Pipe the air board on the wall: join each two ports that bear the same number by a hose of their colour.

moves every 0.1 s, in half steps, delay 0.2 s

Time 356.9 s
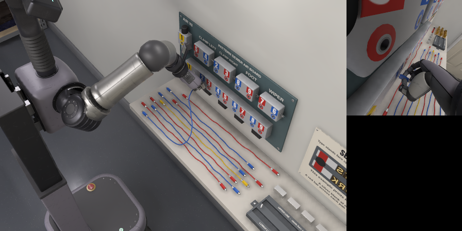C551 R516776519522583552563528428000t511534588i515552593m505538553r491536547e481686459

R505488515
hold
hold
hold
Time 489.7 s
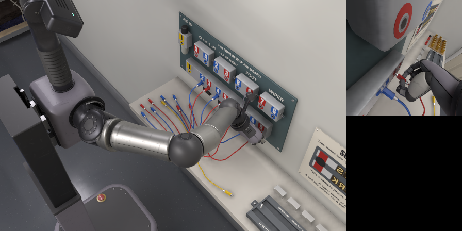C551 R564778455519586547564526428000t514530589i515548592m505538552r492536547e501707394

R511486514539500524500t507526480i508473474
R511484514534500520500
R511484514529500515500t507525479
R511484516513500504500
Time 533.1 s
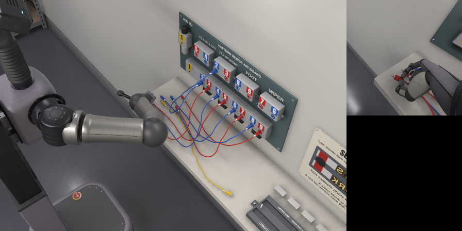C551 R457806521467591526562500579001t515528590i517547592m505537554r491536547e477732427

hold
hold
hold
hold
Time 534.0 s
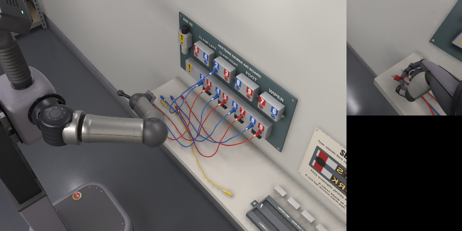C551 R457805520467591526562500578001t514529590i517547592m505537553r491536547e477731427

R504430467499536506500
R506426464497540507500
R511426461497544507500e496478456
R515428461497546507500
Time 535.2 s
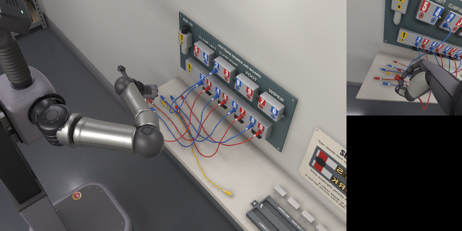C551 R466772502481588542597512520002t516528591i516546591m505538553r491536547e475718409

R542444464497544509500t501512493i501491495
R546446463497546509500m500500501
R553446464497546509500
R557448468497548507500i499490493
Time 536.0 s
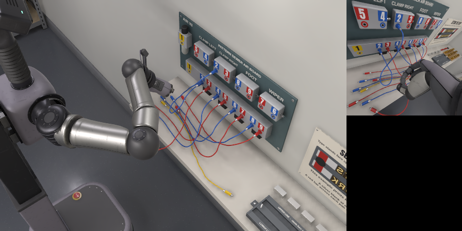C551 R484753490497589546592521466000t515534589i517542589m505538553r491536546e473711403

R574470481497546507500t503520486i504482485
R563478487497540507500t503521485i504482484r500500499
R539488493t503517488i504486488m500501498r500501498
Rt502513492i503490492
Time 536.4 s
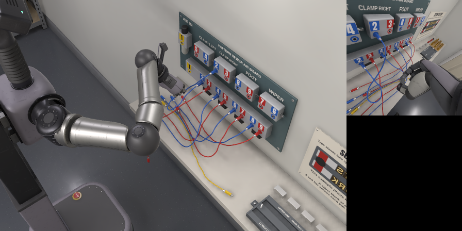C551 R497748486505589545578524443000t515534590i517541591m505538553r491536547e473709404

R502498500500504500500t501508495i502494495r500501498
Rt500502498i501499498m500501498
Rt500500499i501501500m500499500r500500501
Rm500498503r500499503
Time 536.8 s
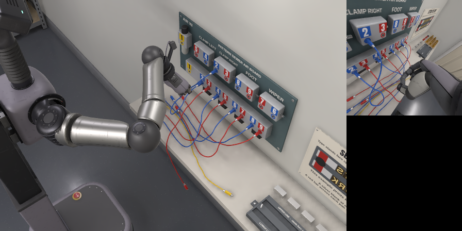C551 R500747485508590544573525436000t515534590i516541591m505539551r491537545e473708406

Rm500498505r500499504
Rm500499505r500499503
Rr500499503
Rm500500502
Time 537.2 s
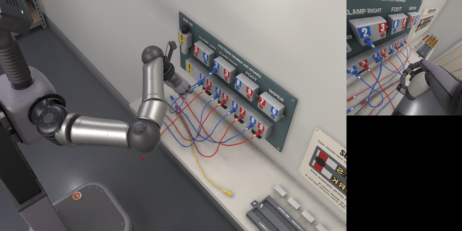C551 R500747485508590544573525436000t514533589i517543591m505537554r491536548e473708406

hold
Rm500500501
R498498500
Rt500502500i499499500
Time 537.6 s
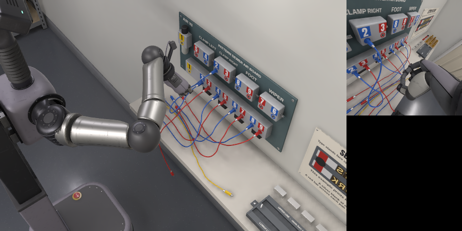C551 R500747485508590544573525436000t514533589i517543591m505537556r491535550e473708406

hold
Ri500498499
Ri500498499
hold
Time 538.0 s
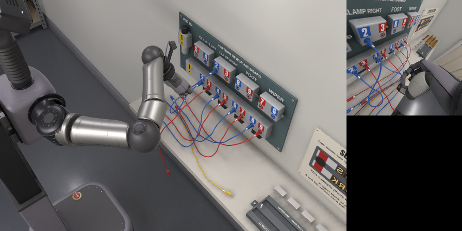C551 R500747485508590544573525436000t514533590i516543591m505537557r491535550e473708406

Rt501502499
hold
hold
hold
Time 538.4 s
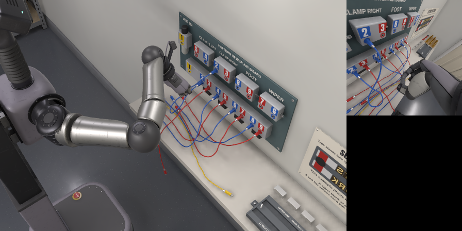C551 R500747485508589544573525436000t514533590i516543591m505537557r491535550e473708406

hold
hold
hold
hold
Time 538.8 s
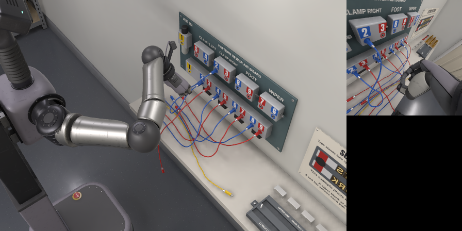C551 R500747485508589544573525436000t515533590i516543591m505537557r491535550e473708406

hold
hold
hold
hold
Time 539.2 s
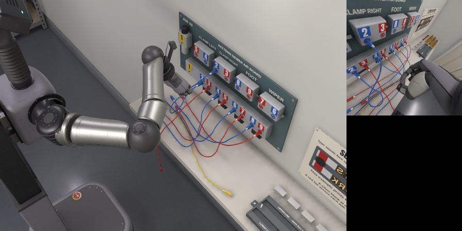C551 R500747485508589544573525436000t515533590i516543591m505537557r491535550e473708406

hold
hold
hold
hold
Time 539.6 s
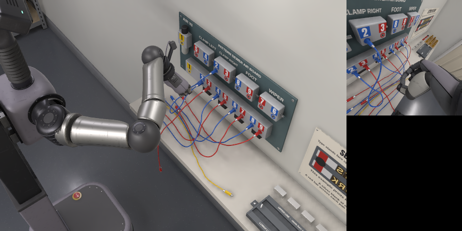C551 R500747485508589544573525436000t515533590i516543591m505537557r491535550e473708406

hold
hold
hold
hold
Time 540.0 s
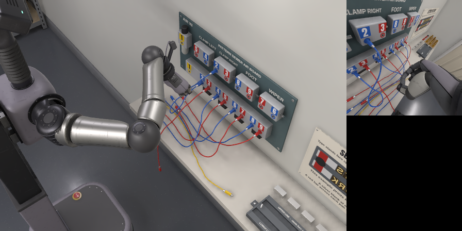C551 R500747485508589544573525436000t515533590i516543591m505537557r491535550e473708406

hold
hold
hold
R496500501
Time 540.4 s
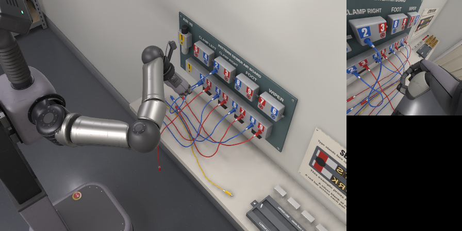C551 R500747485508589544573525436000t515533590i516543591m505537557r491535550e473708406

R483504497499502496500t500499500i500501500m500500501r500500501
R466514492499506492500t500492501i499510501m500500502r500499503
R443530486500510486500t499485502i498518501m500501503r500499504
R426548483498512480500t499484501i497519500m500501503r500499504
R418566484500514476500i498512499m500499504
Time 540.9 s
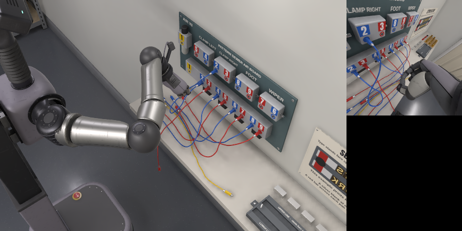C551 R498748484510589544573524435000t514532590i516545591m505537558r491535552e473708406

R423582489497516474500t500495499
R435594497499516474500i500501500e517516562
R446604503497516474500e518504588
R459608507500516476500i500499500e514494603
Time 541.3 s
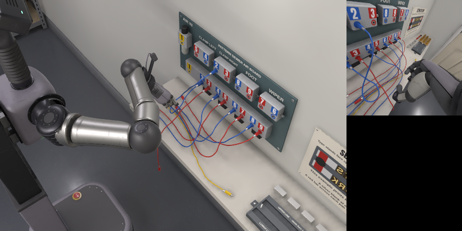C551 R486758482525587542570514430021t514516591i514563591m505537562r491534555e474710408

R471608507498514478500e508492614
R483590505499512484500e501494599
R490568504500508490500e497496576
R494538503499504494500e496496547
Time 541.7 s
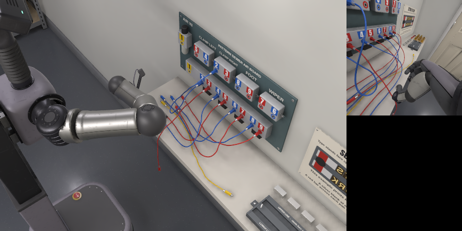C551 R479776482541583538564503423021t514516591i514562591m506536563r491534555e477711425

hold
hold
R498498500500500500500
hold
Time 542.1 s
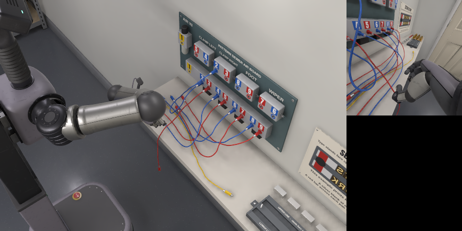C551 R478785483546581536562500421020t514516591i514562591m506536563r491534555e476710435

hold
R505512503500502500500
R511526506500506500500
R520544509500510500500
R524554512500512500500
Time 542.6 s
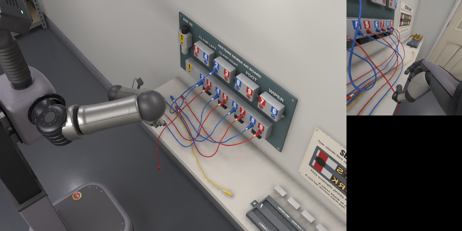C551 R479786483547581536561500421020t514516591i514562591m506536563r491534555e476710435

R527556514500512500500
R525554516
R524548518500504500500
R523542516
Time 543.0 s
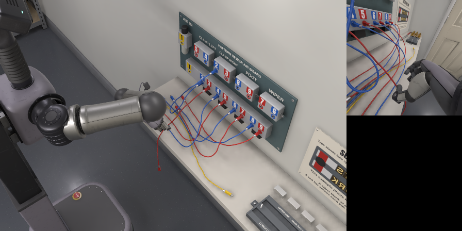C551 R483795485549581533556500417020t514516591i514562591m506536563r491534555e476716439

R519534515
R516526511
hold
R503506504
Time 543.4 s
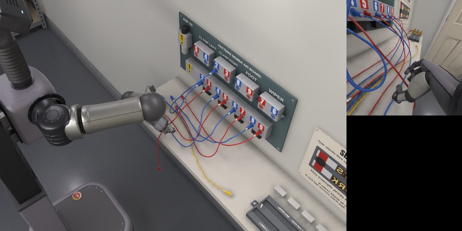C551 R487802487549581532555500416020t514516591i514562591m506536563r491534555e476720443

hold
Rt500504500i500496500
Rt500505500i500495500
hold
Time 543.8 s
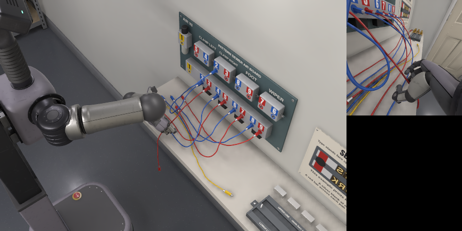C551 R488804488549581532555500416020t514516591i514562591m506536563r491534555e476721443

Rt500503500i500495500
Ri500495500
Rt500502500
Rt501502500i501495500
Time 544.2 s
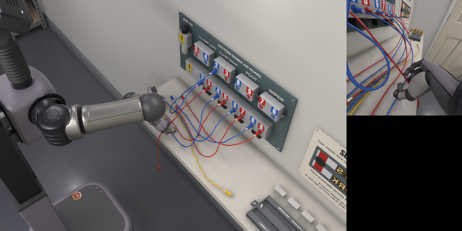C551 R488804488549581532555500416012t514521591i514556591m506536563r491534555e476721443

Rt501503500i501495500
Rt500504500i500495500
Rt500504500i500495500
Ri501495500
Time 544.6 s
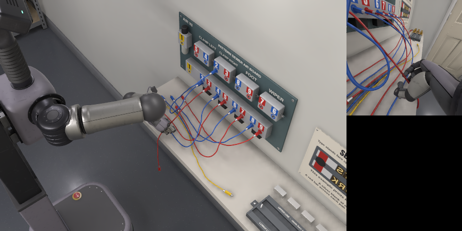C551 R488804488549581532555500416007t515524591i515550592m506536563r491534555e476721443

Rt500503500i501495500
Rt500503500i501495500
Rt500504499i500495499
Rt500505500i500495499
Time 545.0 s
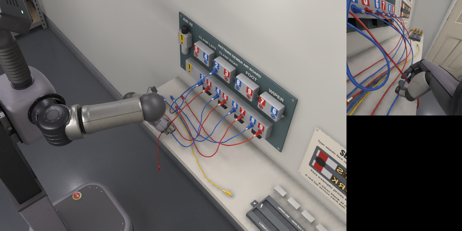C551 R488804488549581532555500416000t515528591i516544592m506536563r491534555e476721443

Rt500505500
Rt500505500
Rt500505499
Rt500506499
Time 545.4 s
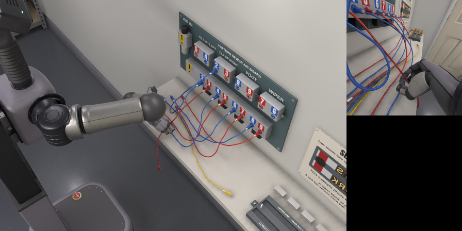C551 R488804488549581532555500416000t514533592i516541592m506536563r491534555e476721443

hold
Rt501506499i501497498
Rt501507499
Rt501503498i501498498
Rt501505496i501495496m500500499r500500499
Rt502508494i501491494m500500497r500500497
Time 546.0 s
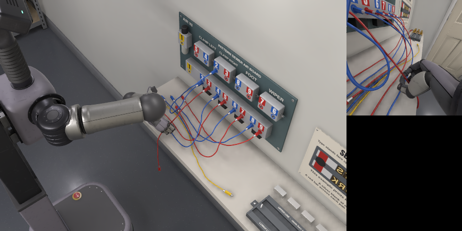C551 R488804488549581532555500416000t514535592i517543593m506536562r491534555e476721443

Rt502510494i501490493
Rt502510494m500500497
Rm500500497r500500498
Rr500500498
Rm500500497r500500498
Rr500500498
Rm500500497r500501498
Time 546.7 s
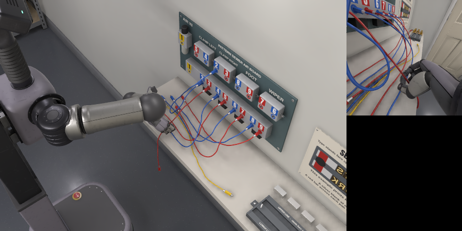C551 R488804488549581532555500416000t514535591i517542592m506536557r491534551e476721443

Rr500501498
Rm500500498r500501498
Rm500501498r500501498
Rt501505498i500497498r500501498
Rt501502498i500499498m500501501r500501501
Rm500500504r500499503
Rr500499504
R498496500t501503498
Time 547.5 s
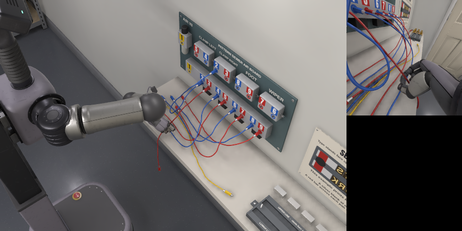C551 R488804488549581532555500416000t513535591i516543592m506537553r491536547e476721443

R496488499500502502500
R491474497499506504500
R485452497495510509500
R481434495494512511500t501505497i501494497m500500501
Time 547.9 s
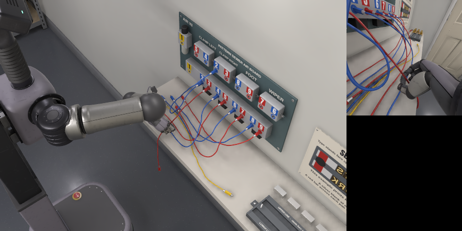C551 R488803488549581532555500416000t514535590i516544591m506537557r491535551e476721443

R479420496493514516500t502508496i502491495m500500499r500500499
R477414496493516516500t502509495i502490494m500500498r500500498e502460475
R478410500493516517500e497450482
R478410504493516517500m500500498r500501498e489436498
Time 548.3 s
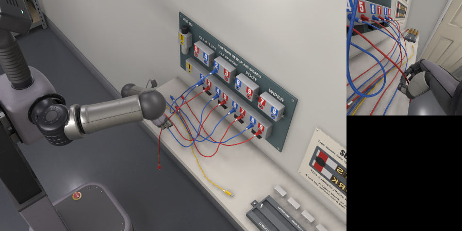C551 R486794487546585527549501413000t514535590i516543591m506537557r491535551e476715441

R479410508493516516500t502510495i502490494m500500498r500501498e481418509
R478410512493516516500e473412517
R480412514493516516500m500501498e467412518
R481412518493516517500r500501499e465420518
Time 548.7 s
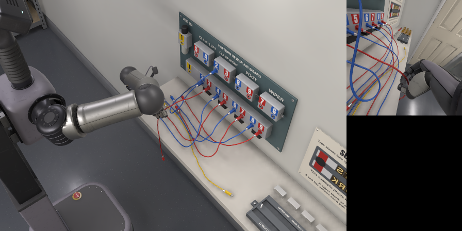C551 R482779487539590519541502409000t514535591i516543591m506537554r491535548e475705439

R481414520491516518500e465428518
R480416526493516516500e459434523
R481418530492516514500e453434531
R480420536494514511500e447436534
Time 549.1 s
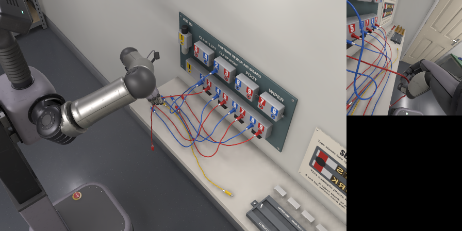C551 R479763490530595511531501405000t514535591i516542592m506538552r491537547e468688443

R481422542495510509500e447444536
R480428548e446452540
R481436554e449464544
R482444560e444470552
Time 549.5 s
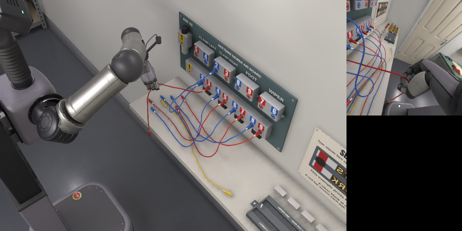C551 R476751495525597506524500403000t514535591i516542592m506538552r491537547e461680448

R483454566500500500500e449482556
R483466564e459496554
R487478553
R490488536
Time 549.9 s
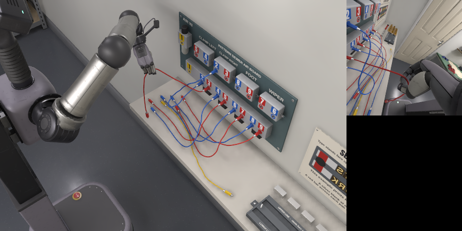C551 R474742504523597505523500403000t514535591i516542592m506538552r491537547e452675456

hold
R495496507
hold
hold
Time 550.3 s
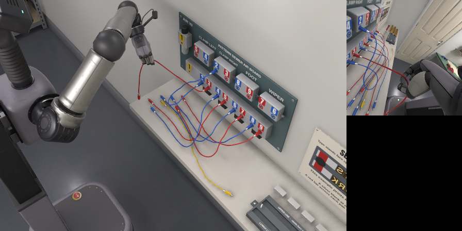C551 R472739512523597505523500403000t514535591i516542592m506538552r491537547e449676462

hold
hold
hold
hold
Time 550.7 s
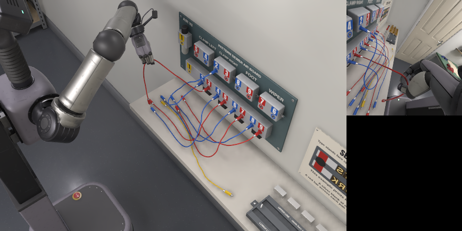C551 R472739512523597505523500403000t514535591i516542592m506538552r491537547e448676462

hold
hold
hold
hold
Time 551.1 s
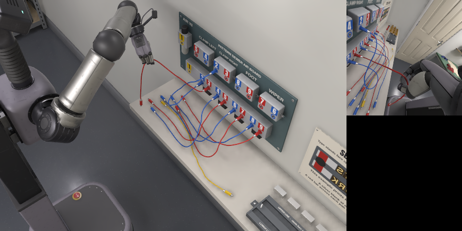C551 R472739512523597505523500403000t514535591i516542592m506538552r491537547e448676462

hold
hold
hold
hold
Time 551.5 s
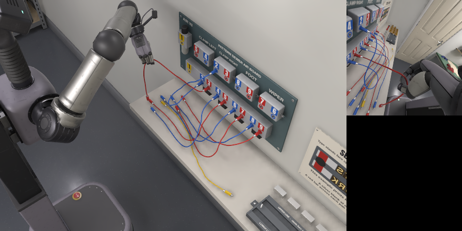C551 R472739512523597505523500403000t514535591i516542592m506538552r491537547e448676462

hold
hold
hold
hold
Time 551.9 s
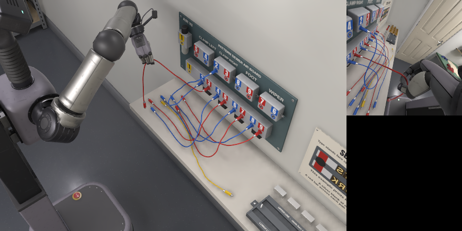C551 R472739512523597505523500403000t514535591i516542592m506538552r491537547e448676462

hold
hold
hold
hold
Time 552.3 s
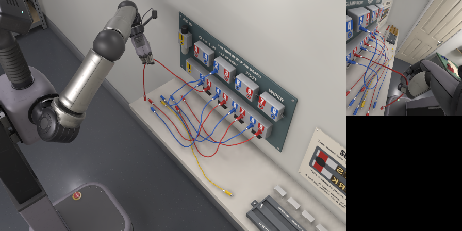C551 R472739512523597505523500403000t514535591i516542592m506538552r491537547e448676462

hold
hold
hold
hold
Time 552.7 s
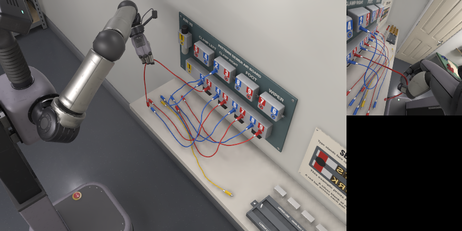C551 R472739512523597505523500403000t514535591i516542592m506538552r491537547e448676462

hold
hold
hold
hold
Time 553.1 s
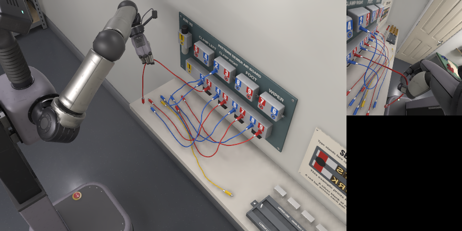C551 R472739512523597505523500403000t514535591i516542592m506538552r491537547e448676462

hold
hold
hold
hold
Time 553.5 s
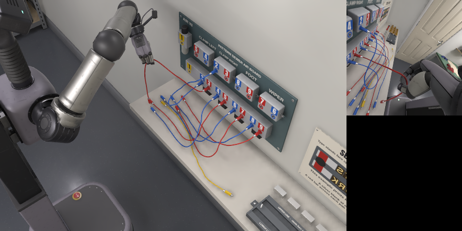C551 R472739512523597505523500403000t514535591i516542592m506538552r491537547e448676462

hold
hold
hold
hold
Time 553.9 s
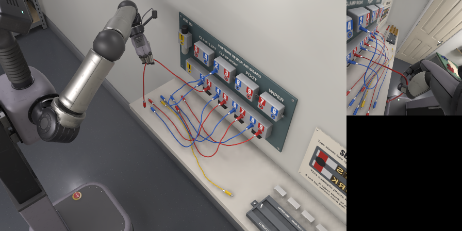C551 R472739512523597505523500403000t514535591i516542592m506538552r491537547e448676462

hold
hold
hold
hold
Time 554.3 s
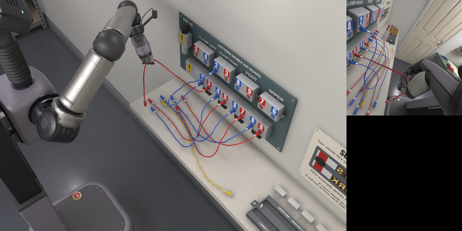C551 R472739512523597505523500403000t514535591i516542592m506538552r491537547e448676462

hold
hold
hold
hold
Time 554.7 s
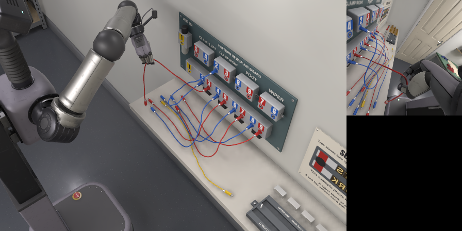C551 R472739512523597505523500403000t514535591i516542592m506538552r491537547e448676462

hold
hold
hold
hold
